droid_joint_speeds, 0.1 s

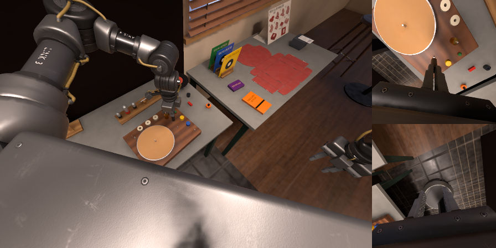R joints 106 72 -116 132 -79 -3 14, 347 -430 252, -1 0 -100, -71 -70 0, 39. L joints 94 24 -113 113 -69 -4 91, 454 172 205, -1 0 -100, 100 6 -1, 5. Torso joints 874. Base. Camera 114 16 752, 47 12 -87, 25 -97 0

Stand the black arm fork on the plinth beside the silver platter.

[0.00, 0.00, 0.00, 0.00, 0.00, 0.00, 0.00, 0.65, -0.21, -0.04, 0.10, -0.13, -0.06, -0.14, 1.26, 1.00, 0.000, 0.000, 0.000, 0.00]
